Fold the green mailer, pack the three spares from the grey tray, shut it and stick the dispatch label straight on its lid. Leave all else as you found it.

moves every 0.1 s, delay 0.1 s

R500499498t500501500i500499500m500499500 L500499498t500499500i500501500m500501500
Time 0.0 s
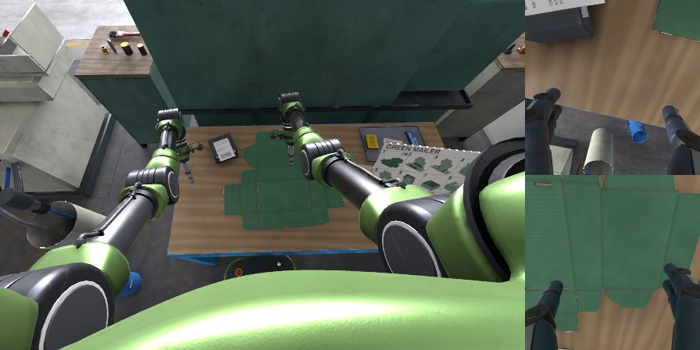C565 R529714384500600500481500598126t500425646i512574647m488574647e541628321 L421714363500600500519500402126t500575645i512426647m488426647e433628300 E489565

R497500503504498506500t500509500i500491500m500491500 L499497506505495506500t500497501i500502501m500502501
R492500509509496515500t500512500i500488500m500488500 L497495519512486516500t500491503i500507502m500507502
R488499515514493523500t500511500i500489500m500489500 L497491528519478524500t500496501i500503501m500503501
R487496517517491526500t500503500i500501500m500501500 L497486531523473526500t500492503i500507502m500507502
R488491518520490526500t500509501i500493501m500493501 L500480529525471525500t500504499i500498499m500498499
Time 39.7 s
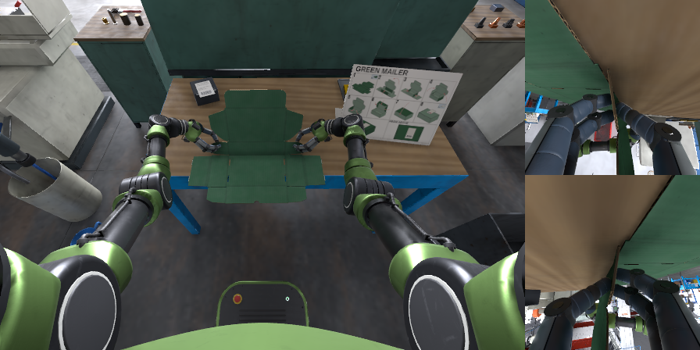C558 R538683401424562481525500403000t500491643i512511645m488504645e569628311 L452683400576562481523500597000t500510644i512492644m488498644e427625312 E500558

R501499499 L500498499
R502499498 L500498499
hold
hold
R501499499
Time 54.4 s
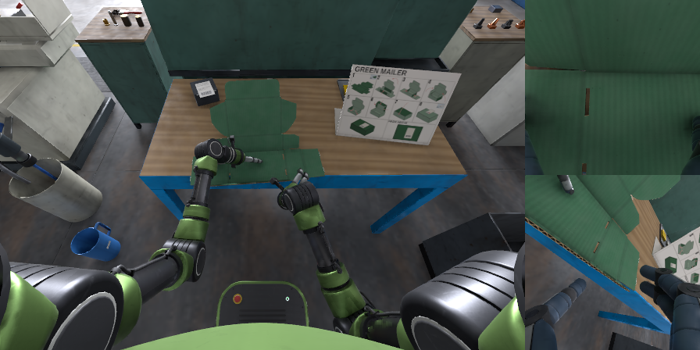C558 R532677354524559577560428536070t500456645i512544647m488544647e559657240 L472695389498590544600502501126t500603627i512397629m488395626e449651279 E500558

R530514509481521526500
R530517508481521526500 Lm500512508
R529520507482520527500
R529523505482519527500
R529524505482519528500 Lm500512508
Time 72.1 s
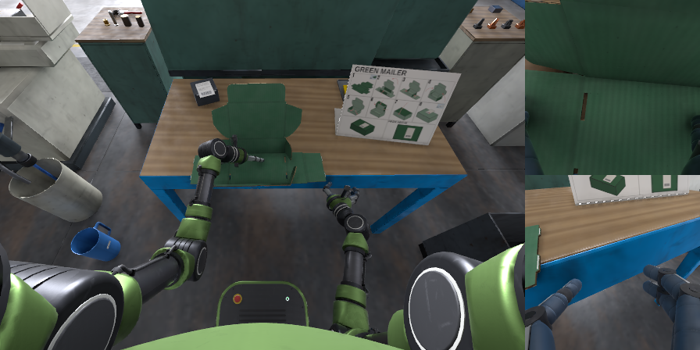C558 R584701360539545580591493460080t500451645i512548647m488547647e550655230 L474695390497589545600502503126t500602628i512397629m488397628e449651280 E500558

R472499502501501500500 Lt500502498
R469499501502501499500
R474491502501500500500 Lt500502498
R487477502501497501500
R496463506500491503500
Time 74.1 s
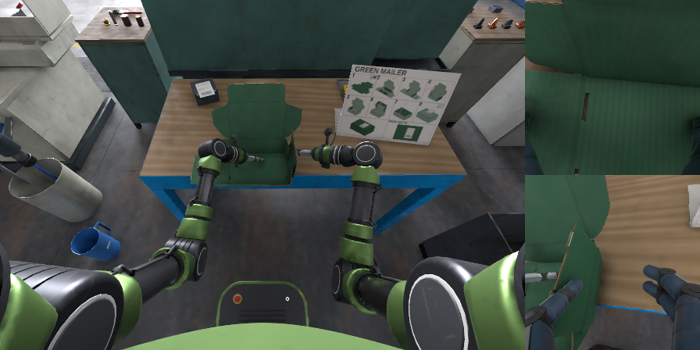C558 R545662379475570566597517519078t500452645i512548647m488547647e560655266 L474695390496589545600503504126t500603626i512397629m488398629e449651279 E500558

R457516512500508491500t500515498i500488499m500488499
R463525512501509490500t500522496i500481498m500481498
R479517507t500514497i500487498m500487498
R502497499500499501500t500497501i500499500m500500501
R525482492500493508500t500484503i500509501m500509501
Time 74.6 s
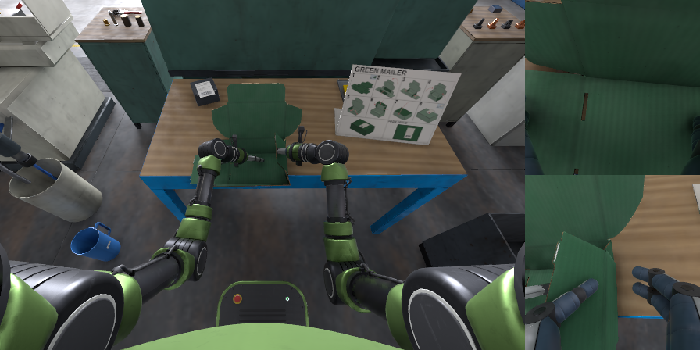C558 R528667384491574567600505508039t500475642i512531645m488531645e555655267 L474695390496589545600503504126t500603627i512397629m488397628e450651279 E500558

R542479489500490511500t500476503i500517501m500517501
R551488488501491510500t500479501m500514500
R555499488504493508500t500482500i500509500
R555510487506497505500t500488499m500504500
R553517486508502502500
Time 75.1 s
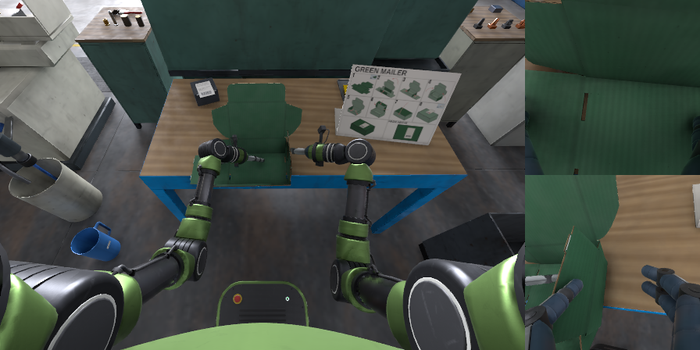C558 R543662379475571566597517518079t500450645i512546646m488547647e560655266 L474695390496589545600503504126t500603627i512397629m488397628e449651279 E500558

R543506489506506498500t500497500
R529480495499507494500t500503500
R515466500495507493500t500506501
R507472503t500507501
R502487502
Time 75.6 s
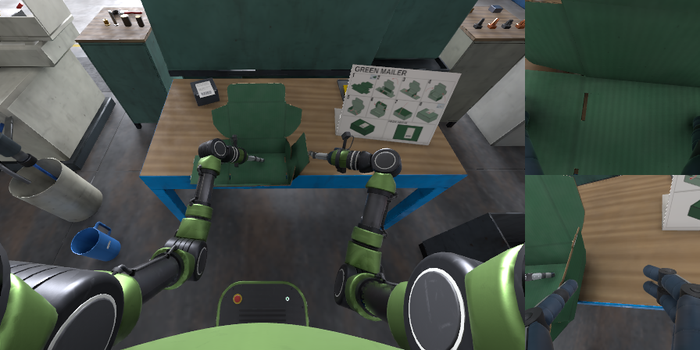C558 R560659375480568570598514514084t500446645i512547646m488548647e562655263 L474695390496589545600503504126t500603627i512397629m488397628e449651280 E500558

R500496501498501499500
R499499501t500501500
hold
hold
hold
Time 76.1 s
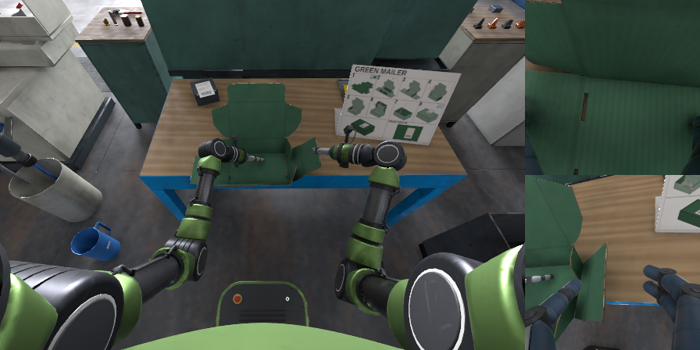C558 R560656375483571569599512511080t500451646i512547646m488548647e562655265 L474695390496589545600503504126t500603627i512397629m488397628e449651279 E500558

hold
L499501498t500502498m500504503
L498486498
L499471498500500500500
R497498500t500498500i500502500m500502500 L497459498500499498500
R487491500497500498500 L489460492497491492500t500501500m500498499
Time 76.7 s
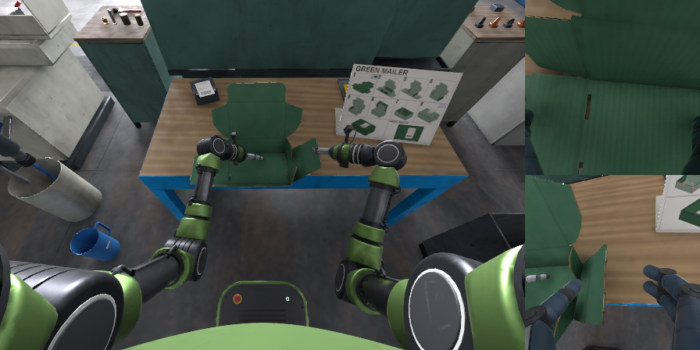C558 R561656375484571568599512511080t500451646i512547646m488548647e563655264 L474691389496590544600503504126t500603627i512398629m488401631e450650278 E500558

R475486503494501497500 L478469488494483485500m500497498
R465481507491501495500 L470478485490477480500t500499501
R460481509490502495500 L466483486489475477500
R458482510490502495500 L465486487487474476500
R458485508490502496500 L465488487486474476500
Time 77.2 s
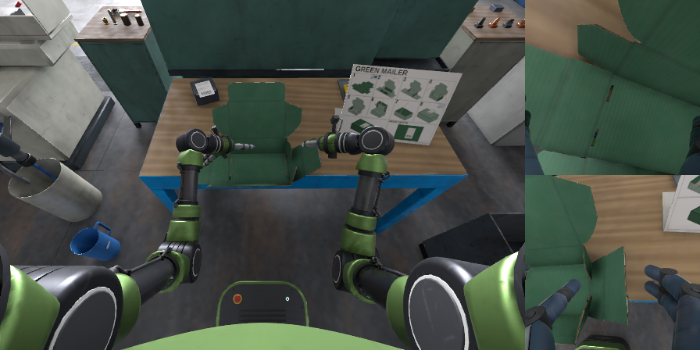C558 R549650377489578561599508508083t500449646i512549646m488549647e561653271 L464678384507594534593482530126t500603627i512398629m488398629e446651276 E500558

R458493505491502496500 L465490489485475476500
R458501503492502496500 L465493490484476476500
R457506503493502497500 L465497494483477475500
R456508503494501497500 L466500497482478475500
R456509503494501497500 L468504500481480475500
